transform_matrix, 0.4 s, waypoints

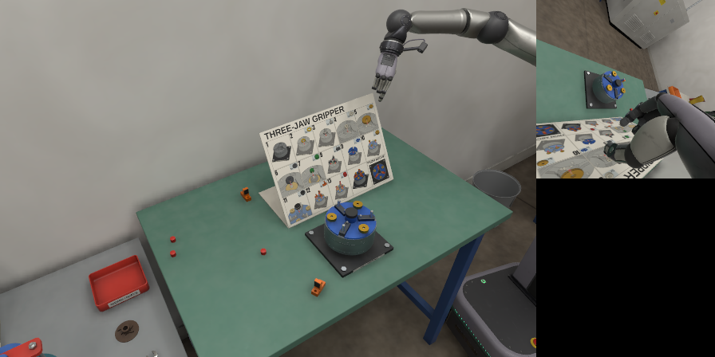R 594 -331 1165, 10 -8 -99, 61 79 0, 17, tips 12 19 104, 12 60 105, 5 36 62, -8 34 56. Base. Camera 1178 569 1721, -18 -75 -64, -96 28 -5
matrix: -0.787 0.609 0.099 0.594 0.604 0.793 -0.078 -0.331 -0.126 -0.002 -0.992 1.165; gripper: 0.017; thumb: 0.012 0.019 0.104; index: 0.012 0.060 0.105; middle: 0.005 0.036 0.062; ring: -0.008 0.034 0.056
base: 0.000 0.000 0.000

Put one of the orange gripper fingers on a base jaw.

matrix: -0.793 0.601 0.097 0.595 0.596 0.799 -0.074 -0.334 -0.122 -0.001 -0.992 1.163; index: 0.012 0.061 0.105; middle: 0.005 0.037 0.061
base: 0.021 -0.095 0.081
